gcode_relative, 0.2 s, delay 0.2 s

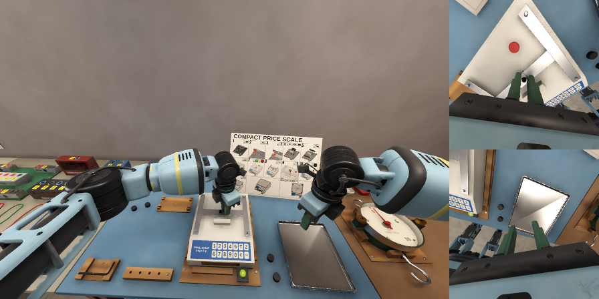R 379 -237 185, 1 0 -100, 51 -86 0, 33. L 471 10 102, -1 0 -100, -85 -53 1, 14. Base. Camera 117 3 602, 84 3 -55, 3 -100 0

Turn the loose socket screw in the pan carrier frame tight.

T1 G91 G1 X0.0 Y0.0 Z0.0 A0.0 B0.0 C0.0 S32.8
T2 G91 G1 X-1.9 Y-0.3 Z0.1 A0.0 B0.0 C-21.9 S6.8
